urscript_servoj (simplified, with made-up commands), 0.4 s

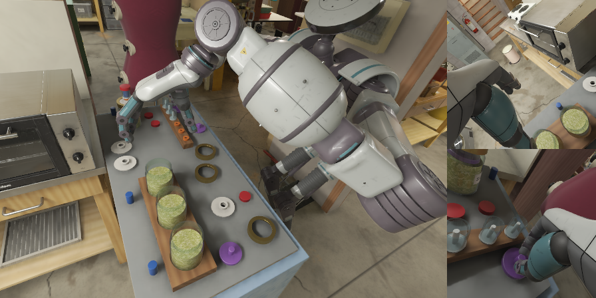R joints 107 64 -84 129 -135 95 -82, 646 -291 50, 0 0 -100, 82 -57 0, 0, tips 22 50 153, 23 84 154, 9 54 87. L joints 124 59 -66 103 73 -89 42, 766 315 341, 0 0 -100, -100 0 0, 119, tips 22 14 152, 30 -130 154, 6 -130 154. Torso joints 393. Camera 783 772 673, -27 -71 -64, -96 27 11
right: servoj([1.8685, 1.1167, -1.4574, 2.2481, -2.3505, 1.6587, -1.4265])
right: rq_move(255)
right: set_thumb([0.022, 0.050, 0.153])
right: set_index([0.023, 0.084, 0.154])
right: set_middle([0.009, 0.054, 0.087])
left: servoj([2.1673, 1.0222, -1.1554, 1.8058, 1.2670, -1.5492, 0.7251])
left: rq_move(0)
left: set_thumb([0.022, 0.014, 0.152])
left: set_index([0.030, -0.130, 0.154])
left: set_middle([0.006, -0.130, 0.154])
set_torso([0.393])

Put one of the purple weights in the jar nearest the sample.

right: servoj([1.8813, 1.1204, -1.4450, 2.2536, -2.3319, 1.6710, -1.4349])
right: set_thumb([0.023, 0.059, 0.150])
right: set_index([0.024, 0.075, 0.153])
right: set_middle([0.009, 0.054, 0.081])
left: servoj([2.1673, 1.0230, -1.1551, 1.8068, 1.2673, -1.5492, 0.7253])
